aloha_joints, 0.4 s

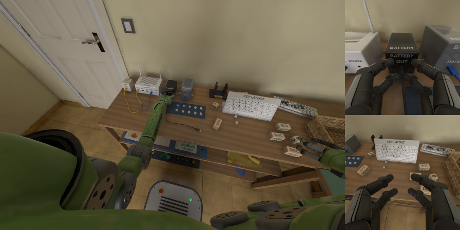R joints 66 -16 67 80 98 -129 89, 426 -500 234, 79 11 -60, 13 -99 0, 36, tips 18 -26 147, 18 26 147, -18 20 147, -18 -19 147. L joints 1 4 35 54 10 -29 95, 761 204 55, 92 0 -38, 0 -100 0, 36, tips 18 26 147, 18 -26 146, -18 -11 146, -18 8 147. Torso joints 584. Base. Camera 101 16 703, 58 14 -80, 23 -97 0
[0.018, 0.064, 0.606, 0.946, 0.175, -0.510, 1.653, 0.29, 0.018, 0.026, 0.147, 0.018, -0.026, 0.146, -0.018, -0.011, 0.146, -0.018, 0.008, 0.147, 1.147, -0.279, 1.169, 1.403, 1.717, -2.257, 1.550, 0.29, 0.018, -0.026, 0.147, 0.018, 0.026, 0.147, -0.018, 0.020, 0.147, -0.018, -0.019, 0.147, 0.584, 0.000, 0.000, 0.000]

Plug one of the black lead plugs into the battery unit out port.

[0.019, 0.048, 0.606, 0.959, 0.169, -0.489, 1.648, 0.29, 0.018, 0.026, 0.147, 0.018, -0.025, 0.146, -0.018, -0.006, 0.146, -0.018, 0.004, 0.146, 1.146, -0.279, 1.169, 1.403, 1.716, -2.257, 1.550, 0.29, 0.018, -0.027, 0.147, 0.018, 0.026, 0.147, -0.018, 0.020, 0.147, -0.018, -0.019, 0.147, 0.584, 0.000, 0.000, 0.000]
